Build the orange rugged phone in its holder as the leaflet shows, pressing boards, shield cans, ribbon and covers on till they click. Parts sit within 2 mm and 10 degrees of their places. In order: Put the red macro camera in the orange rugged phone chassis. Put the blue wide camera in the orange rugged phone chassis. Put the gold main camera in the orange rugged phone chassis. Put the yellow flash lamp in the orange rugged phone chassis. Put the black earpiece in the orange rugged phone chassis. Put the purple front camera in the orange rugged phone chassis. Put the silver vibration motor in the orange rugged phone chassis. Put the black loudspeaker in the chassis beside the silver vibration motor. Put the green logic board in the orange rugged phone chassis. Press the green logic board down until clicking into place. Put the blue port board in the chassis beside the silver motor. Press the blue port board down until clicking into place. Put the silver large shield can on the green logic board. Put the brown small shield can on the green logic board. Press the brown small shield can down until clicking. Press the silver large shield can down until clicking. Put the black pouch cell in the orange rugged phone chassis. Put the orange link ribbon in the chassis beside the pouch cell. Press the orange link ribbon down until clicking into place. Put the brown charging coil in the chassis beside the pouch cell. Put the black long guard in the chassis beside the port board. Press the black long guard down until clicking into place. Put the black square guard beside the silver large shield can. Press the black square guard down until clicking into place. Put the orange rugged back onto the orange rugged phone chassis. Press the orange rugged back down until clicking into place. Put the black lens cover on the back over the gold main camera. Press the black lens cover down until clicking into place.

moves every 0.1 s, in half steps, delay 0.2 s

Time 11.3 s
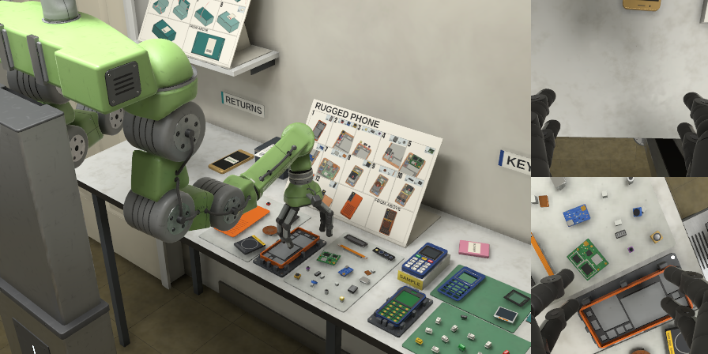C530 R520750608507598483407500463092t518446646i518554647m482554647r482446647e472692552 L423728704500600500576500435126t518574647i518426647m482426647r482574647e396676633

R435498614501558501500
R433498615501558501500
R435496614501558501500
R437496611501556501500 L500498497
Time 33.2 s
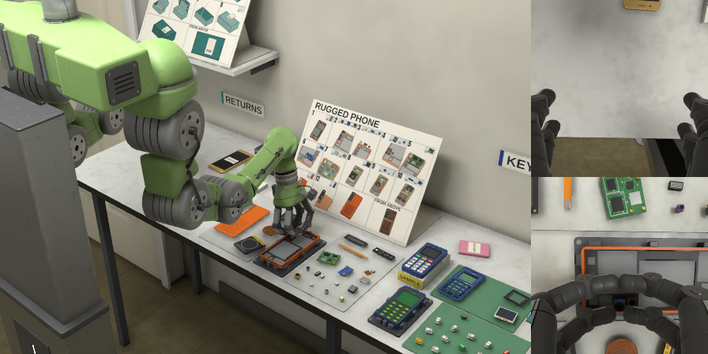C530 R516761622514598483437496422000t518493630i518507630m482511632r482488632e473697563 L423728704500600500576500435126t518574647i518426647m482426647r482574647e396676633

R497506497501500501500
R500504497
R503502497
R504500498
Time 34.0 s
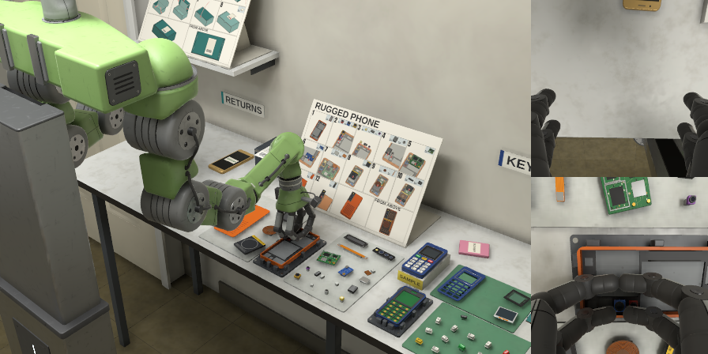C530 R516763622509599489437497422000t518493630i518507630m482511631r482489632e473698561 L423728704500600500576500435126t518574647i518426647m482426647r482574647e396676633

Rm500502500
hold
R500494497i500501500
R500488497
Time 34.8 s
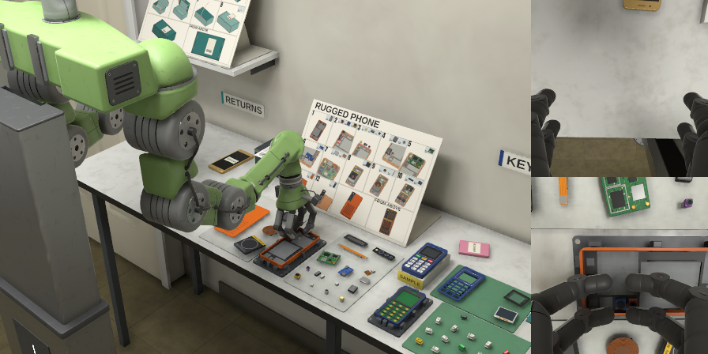C530 R517761622510599489437497422011t518486631i518513630m482513630r482487631e473698561 L423728704500600500576500435126t518574647i518426647m482426647r482574647e396676633

R500484497
hold
hold
hold
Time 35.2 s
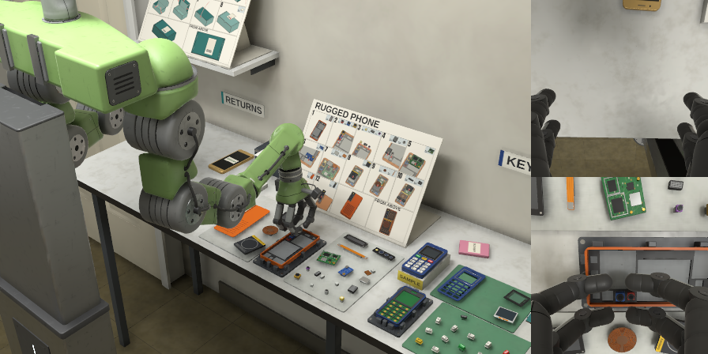C530 R517757622510599489437498422011t518486631i518513630m482513630r482487631e473697561 L423728704500600500576500435126t518574647i518426647m482426647r482574647e396676633

hold
R499500483500498500500t500498500i500503500m500502500r500497500
R503500465
R505500439503494500500m500502500r500498500
R506498418504492501500
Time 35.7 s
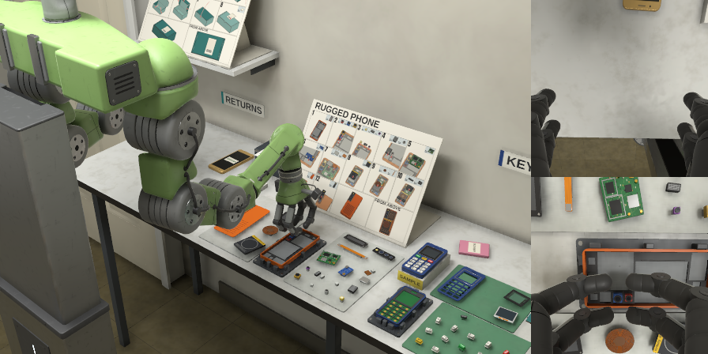C530 R517757620509599489438497422013t518486631i518514630m482514630r482485631e473697560 L423728704500600500576500435126t518574647i518426647m482426647r482574647e396676633

R506502394504488501500
R509508379501488501500
R509518385501488501500
R507526405501490501500
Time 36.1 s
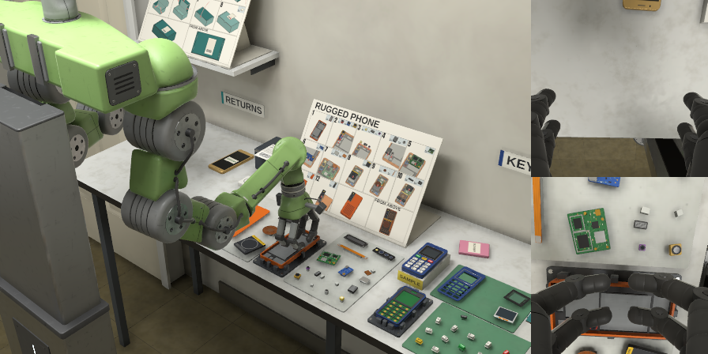C530 R518757602509599493443499418015t518485631i518516631m482516631r482484631e468700547 L423728704500600500576500435126t518574647i518426647m482426647r482574647e396676633

R505526431501492501500
R503520453
R503510476500498500500
hold
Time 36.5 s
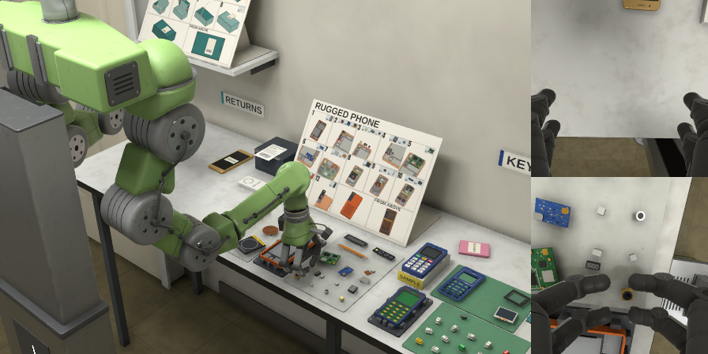C530 R519762584509599495449500414016t518485631i518516631m482516631r482484631e460703534 L423728704500600500576500435126t518574647i518426647m482426647r482574647e396676633

hold
hold
hold
R499510499499502499500
R497520497499504499500
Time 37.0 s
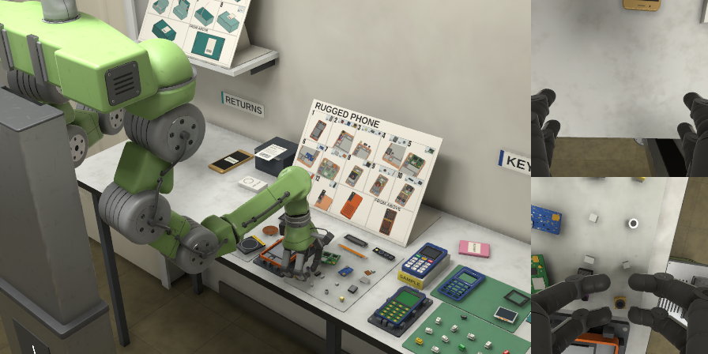C530 R520763583509599495449500414016t518485631i518516631m482516631r482484631e459703532 L423728704500600500576500435126t518574647i518426647m482426647r482574647e396676633

R497520497
R499510499t500504500i500497500m500497500r500503500
Rt500506500i500495500m500495500r500505500
Ri500495500m500495500r500505500
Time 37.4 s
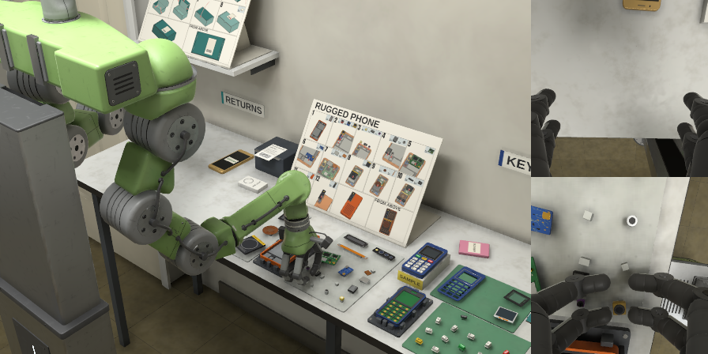C530 R519766583509599494448500415015t518485631i518516631m482516631r482484631e459704532 L423728704500600500576500435126t518574647i518426647m482426647r482574647e396676633

R500500497t500504500i500495500m500495500r500505500
Rt500503500i500495500m500499500r500501500
Rt500503500i500495500m500500499r500501499
Rt500504500i500495500
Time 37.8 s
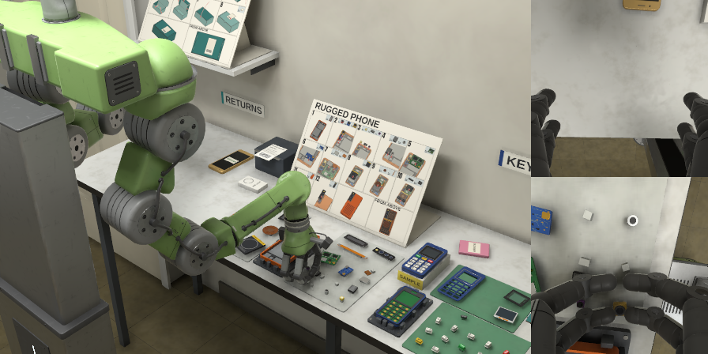C530 R519766583509599494448500415003t518491631i518510631m482512632r482488632e459704532 L423728704500600500576500435126t518574647i518426647m482426647r482574647e396676633

Rt500500499i500499499m500497498r500503498
Rt500501498i500497497m500493497r500506497
Rt500500498i500498498m500495498r500505498
Rt500502498i500496497m500492496r500508496
Rt500500499i500499499m500495498r500505498
hold
R500498500
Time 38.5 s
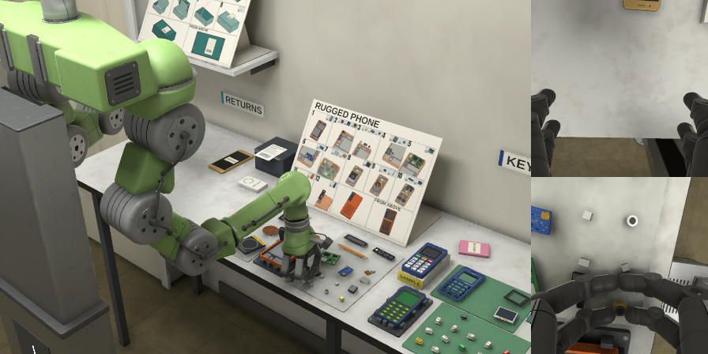C530 R519767583509599494448500415000t518493629i518506629m482512631r482488631e459704532 L423728704500600500576500435126t518574647i518426647m482426647r482574647e396676633

R499490499t500501500
R500482500500502500500t500503499i500496498m500492496r500508496
R497472509500512500500t500504498i500494497m500490495r500510495
R495466523497528500500t500502499i500496498m500492496r500508496
R494474541494548503500t500499500i500499500m500495498r500505498
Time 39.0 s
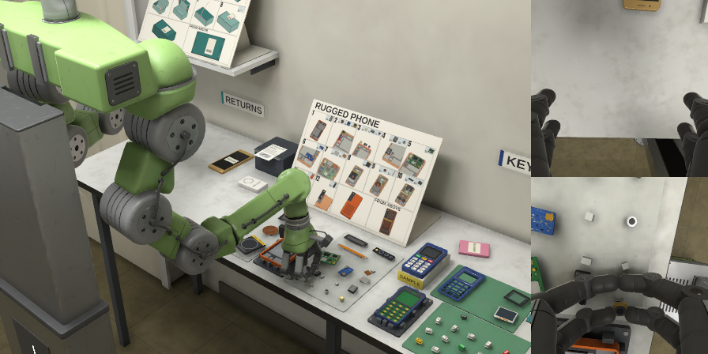C530 R519764583509599494447500416000t518493629i518506629m482512631r482488631e459704532 L423728704500600500576500435126t518574647i518426647m482426647r482574647e396676633

R493486557492566503500t500499500
R492494567490580505500t500501500
R490496573492586506500
R490498573493588507500
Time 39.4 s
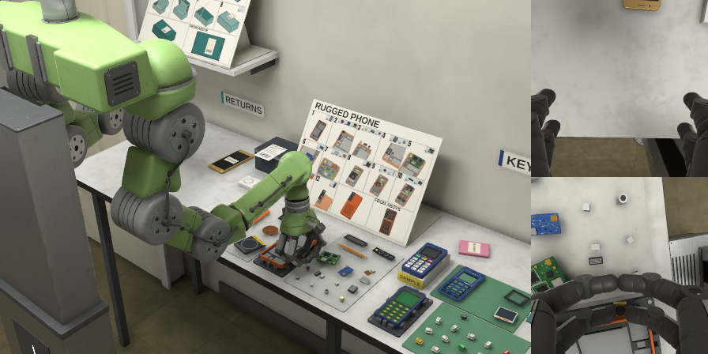C530 R518760592504599487419496441000t518492630i518506629m482512631r482488632e465702540 L423728704500600500576500435126t518574647i518426647m482426647r482574647e396676633

R490498570495588509500i500499499
R490498570496588510500t500501499
R490498570498588511500
R491498565499584510500
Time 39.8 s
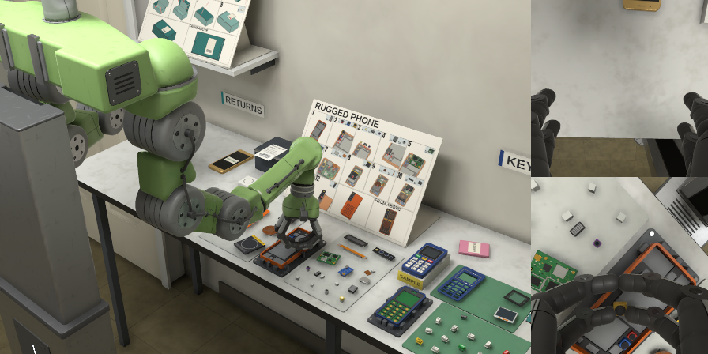C530 R516760607489598483401489501000t518493630i518506630m482512632r482488632e475700555 L423728704500600500576500435126t518574647i518426647m482426647r482574647e396676633

R492500558500576508500
R494506544502560507500
R495510528503542506500
R498508511503522503500
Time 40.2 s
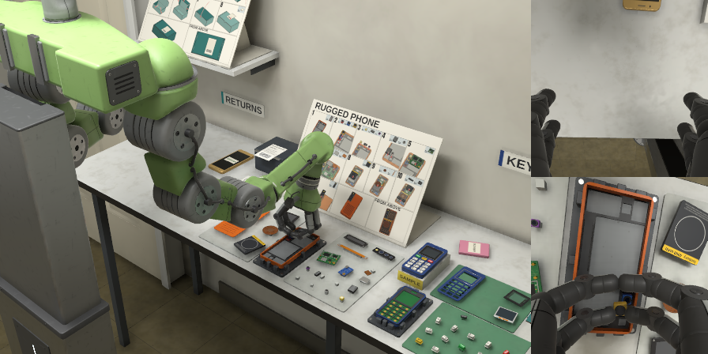C530 R514760621475596492418483555000t518493630i518506629m482512632r482488632e482698564 L423728704500600500576500435126t518574647i518426647m482426647r482574647e396676633

R499504501
hold
hold
hold
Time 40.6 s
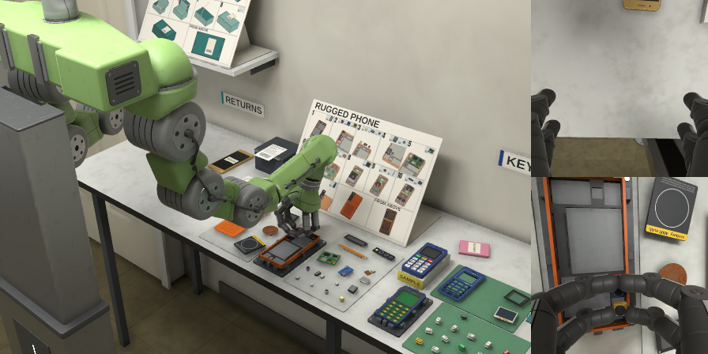C530 R513762624472596496427481565000t518493630i518506629m482512632r482488632e483699565 L423728704500600500576500435126t518574647i518426647m482426647r482574647e396676633

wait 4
R500502497
R498504496
R497506497
R497506497
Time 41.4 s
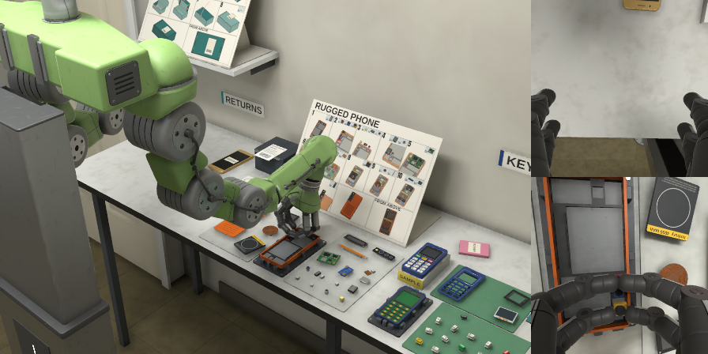C530 R513762624472596497427481565000t518493630i518506629m482512632r482488632e483699565 L423728704500600500576500435126t518574647i518426647m482426647r482574647e396676633

R497504497
R499502499
R501502499
R504502498
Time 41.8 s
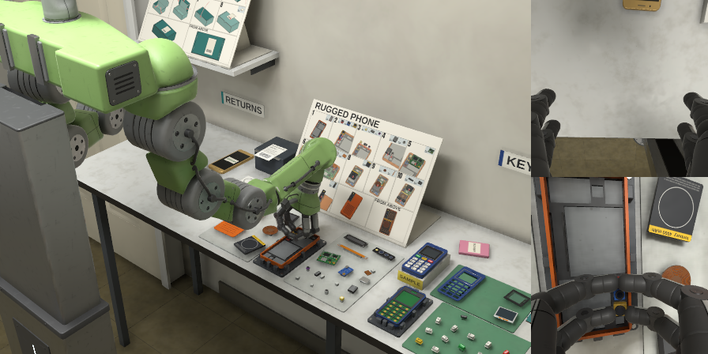C530 R513763624472596496427481565000t518493630i518506629m482512631r482488632e483700565 L423728704500600500576500435126t518574647i518426647m482426647r482574647e396676633

Rt500499500i500501500m500497498r500503498
Rt500496501i500505501m500500499r500500499
Rt500494501i500507501m500502499r500498499
Rt500495501i500507501m500502500
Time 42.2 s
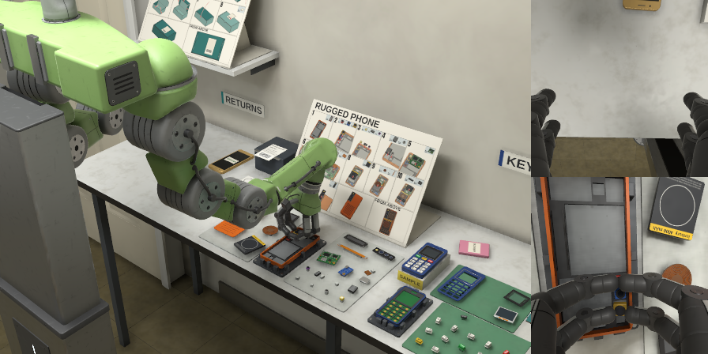C530 R513764624472596497427481565000t518492630i518507630m482512631r482488632e483700565 L423728704500600500576500435126t518574647i518426647m482426647r482574647e396676633

R500498497t500497500
Ri500502500
hold
hold
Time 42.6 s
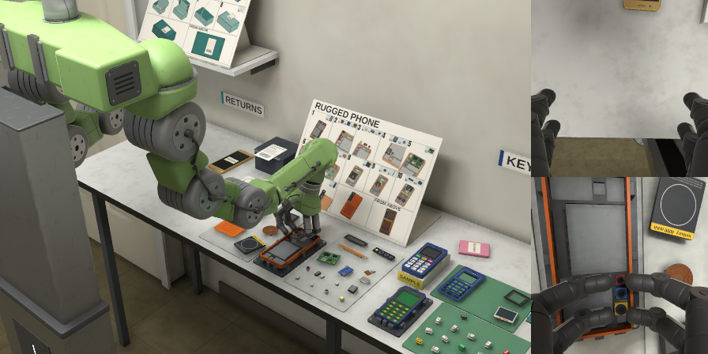C530 R513764624472596497427481565012t518486631i518514631m482514630r482486631e483700565 L423728704500600500576500435126t518574647i518426647m482426647r482574647e396676633

R499492499
R500486497
R500480497
R500476497
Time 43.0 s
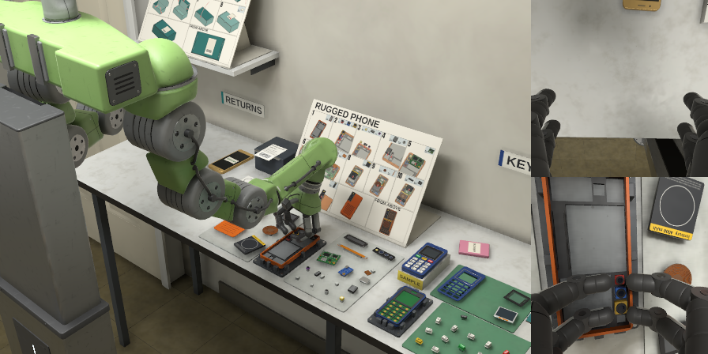C530 R513763624472596497427481565012t518486630i518514631m482514631r482486631e483700565 L423728704500600500576500435126t518574647i518426647m482426647r482574647e396676633

R499476499
R499476499
hold
R500492497
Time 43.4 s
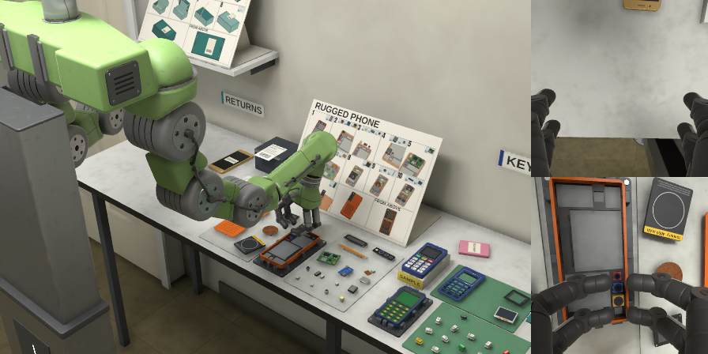C530 R513759624472596497427481565012t518486630i518514631m482514631r482486631e483699565 L423728704500600500576500435126t518574647i518426647m482426647r482574647e396676633

R500498497
hold
hold
hold
R505498486499492499500i500499500m500499500r500501500
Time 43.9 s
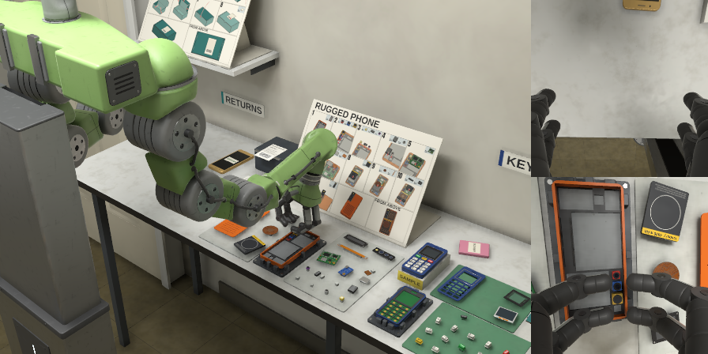C530 R514757624472596497427481565012t518486630i518514631m482514631r482486631e483698565 L423728704500600500576500435126t518574647i518426647m482426647r482574647e396676633

R512498473499482499500
R520498453497468497500t500501500
R528500435496458496500
R538500415494446495500
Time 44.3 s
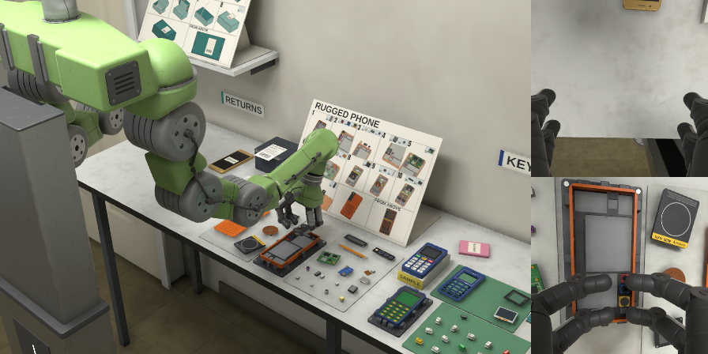C530 R515757621473596494421482559012t518486630i518514630m482514631r482487631e484698565 L423728704500600500576500435126t518574647i518426647m482426647r482574647e396676633

R546500401494436492500
R549498395494430492500
R547498394495428490500
R547498394495428490500
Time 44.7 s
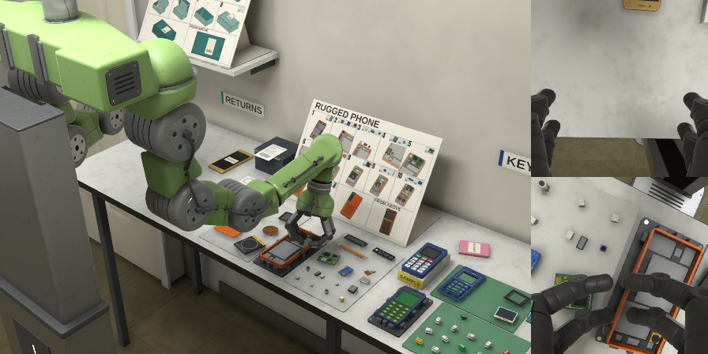C530 R524757603483597482404487523010t518487630i518513630m482513631r482487631e482697559 L423728704500600500576500435126t518574647i518426647m482426647r482574647e396676633

R547500394497428489500
R549500392498428490500
R547502394498430490500
R541510407500440492500e460504449 Le501502501
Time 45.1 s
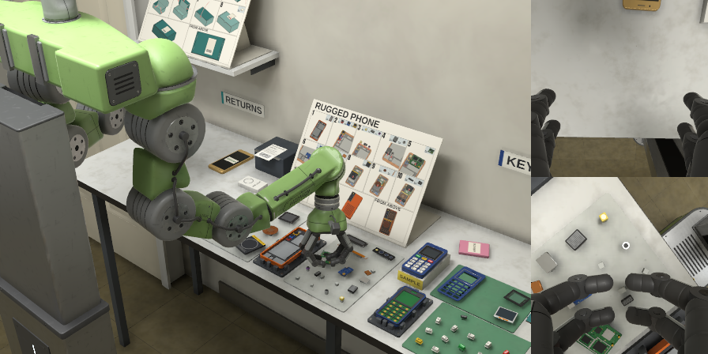C530 R534757581501597476404494473010t518487630i518513630m482513631r482487631e476698547 L423728704500600500576500435126t518574647i518426647m482426647r482574647e396676633

R534520422501450493500
R525524444501462493500
R517520461500474494500
R508510480500488497500
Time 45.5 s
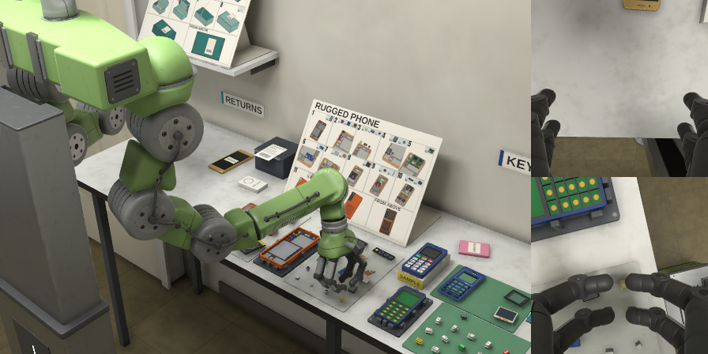C530 R543760563514597480422498437010t518487630i518513630m482513631r482487631e468700537 L423728704500600500576500435126t518574647i518426647m482426647r482574647e396676633

R501502493501496499500
hold
hold
hold
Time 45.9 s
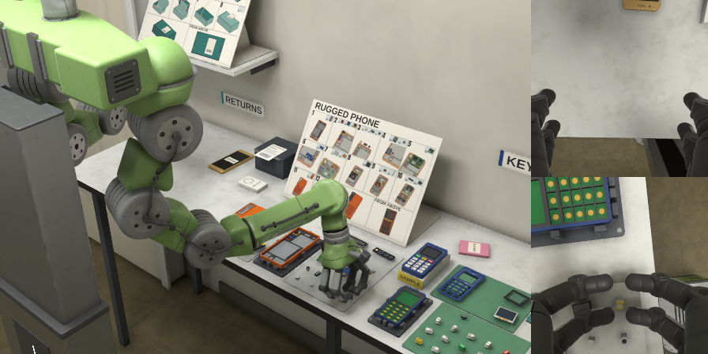C530 R545762560518597482428500431010t518487630i518513630m482513631r482487631e466701534 L424728704500600500576500435126t518574647i518426647m482426647r482574647e396676633

R499510499500504500500
R499520499500506500500
R499520499
R501512499t500502500i500497500m500497500r500503500
Rt500504500i500495500m500495500r500505500
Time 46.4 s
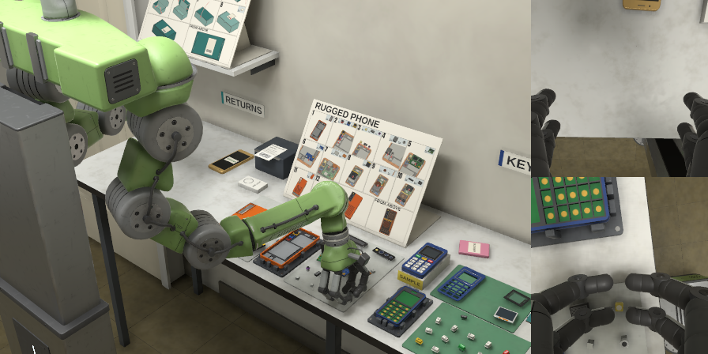C530 R544764559517597481426500432010t518487630i518513630m482513631r482487631e466702534 L423728704500600500576500435126t518574647i518426647m482426647r482574647e396676633

Rt500504500i500495500m500495500r500505500
Rt500504500i500495500m500495500r500505500
Rt500504500i500495500m500500499r500501499
Rt500504500i500496500m500500499
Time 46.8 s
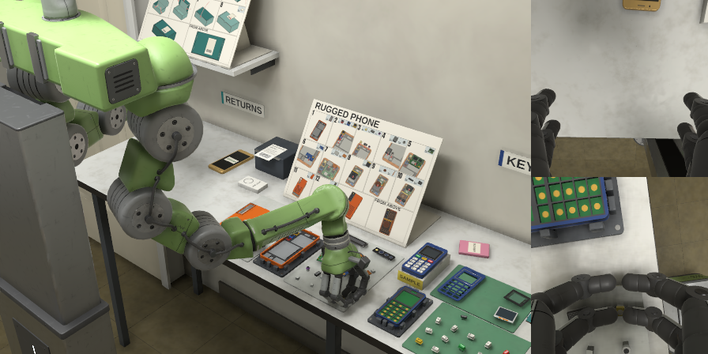C530 R545766559517597481426500433003t518491630i518509631m482510631r482490631e466702534 L423728704500600500576500435126t518574647i518426647m482426647r482574647e396676633

Rt500499499i500499499m500497498r500503498
Rt500500499i500497498m500495498r500505498
hold
Rt500502499i500496498m500493497r500506497
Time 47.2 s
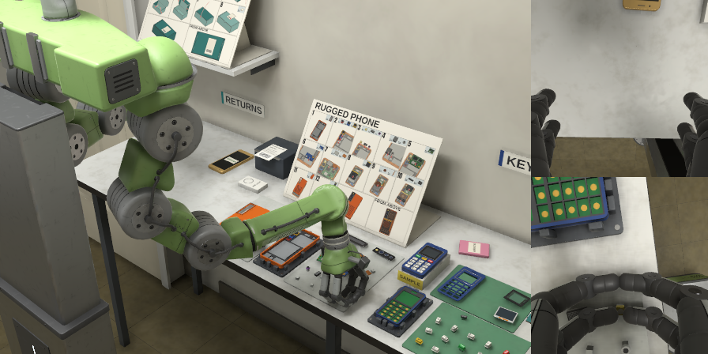C530 R545766559517597481426500433000t518493631i518507631m482511631r482491631e466702534 L423728704500600500576500435126t518574647i518426647m482426647r482574647e396676633

Rt500501499i500498498m500494497r500505497
R499498499
R499492499m500495498r500505498
R497482500500502500500
R495470512500508500500i500498499
R490466526500518503500r500505497
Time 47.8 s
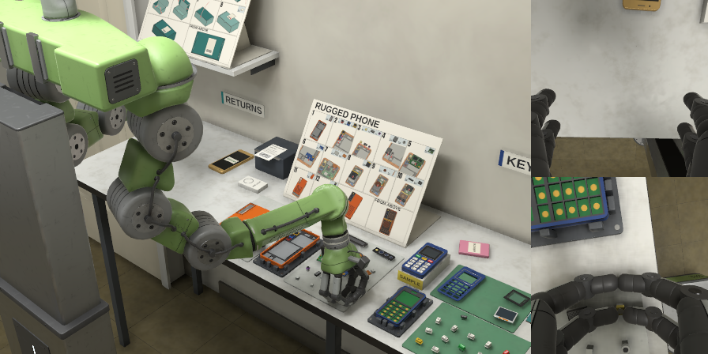C530 R545765559517597481426500433000t518492630i518506630m482510631r482491631e466702534 L423728704500600500576500435126t518574647i518426647m482426647r482574647e396676633

R480478547500530506500
R472490565500540506500m500495497
R465498585500552508500
R458500600503562511500
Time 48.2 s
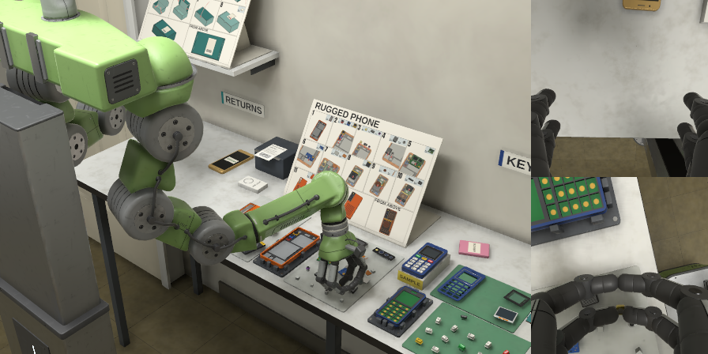C530 R542760565513597479418499442000t518492630i518506630m482510632r482491631e469700537 L423728704500600500576500435126t518574647i518426647m482426647r482574647e396676633

R454500608506568511500
R453498606506568511500
R453498606509568511500
R453498606510568510500
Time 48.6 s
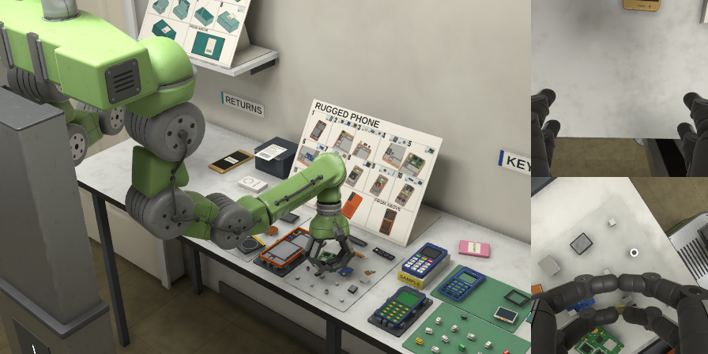C530 R534760585498597478402494480000t518492630i518506630m482510632r482491631e477698547 L424728704500600500576500435126t518574647i518426647m482426647r482574647e396676633

R453498604512568508500
R454498602512568508500
R459500591510560507500
R466504575510548504500
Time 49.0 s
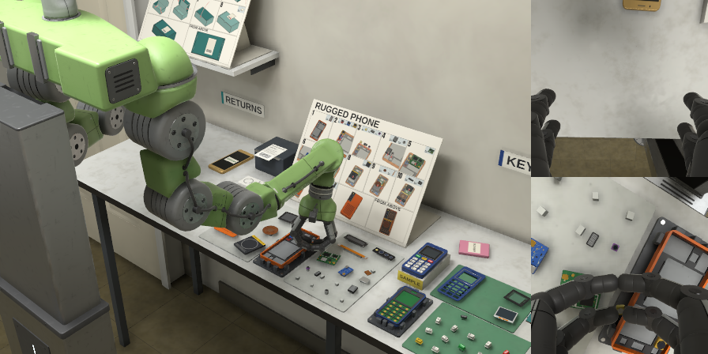C530 R524760607483598488405487528000t518492630i518506630m482510632r482491631e482698558 L423728704500600500576500435126t518574647i518426647m482426647r482574647e396676633

R475508553509536503500
R483512536507524501500
R493508516506512500500
R497504503
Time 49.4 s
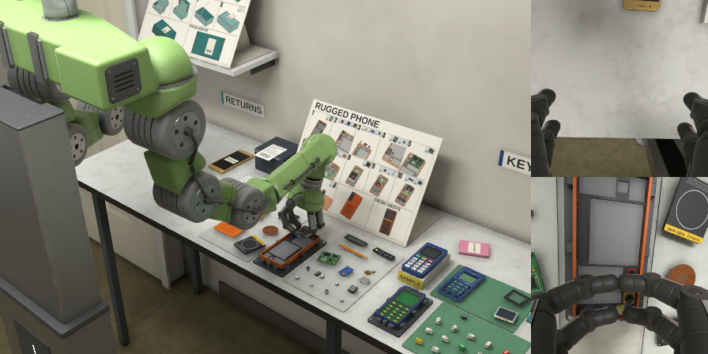C530 R516761624478598499421482559000t518492630i518506630m482510632r482491631e482699563 L423728704500600500576500435126t518574647i518426647m482426647r482574647e396676633

hold
R500500497
hold
hold
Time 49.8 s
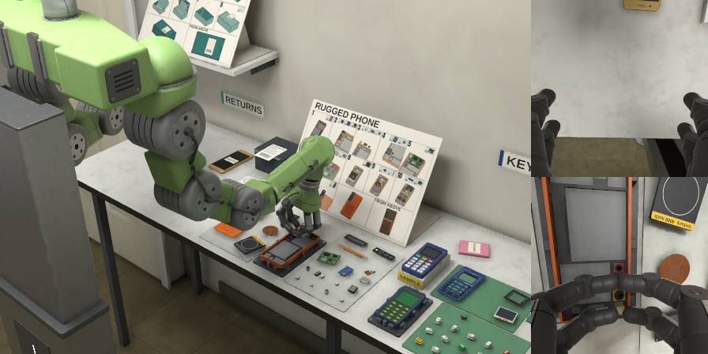C530 R515762626478597503424481562000t518492630i518506630m482510632r482491631e482700563 L423728704500600500576500435126t518574647i518426647m482426647r482574647e396676633

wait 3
R500502497
R499506499
R500506500
R499506501
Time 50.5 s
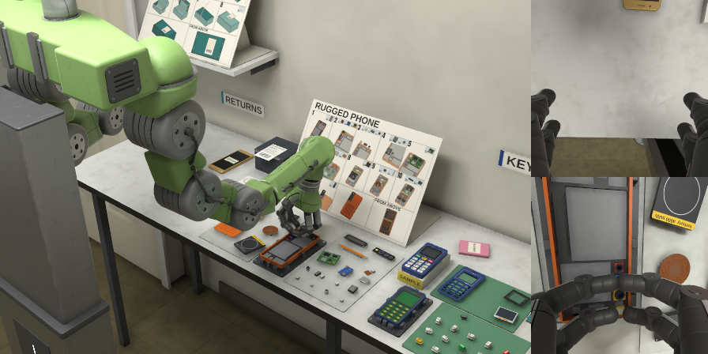C530 R515762626478598503424481562000t518492630i518506630m482510632r482491631e482700563 L423728704500600500576500435126t518574647i518426647m482426647r482574647e396676633

R500504500
R500504497
R500502494
R500502492
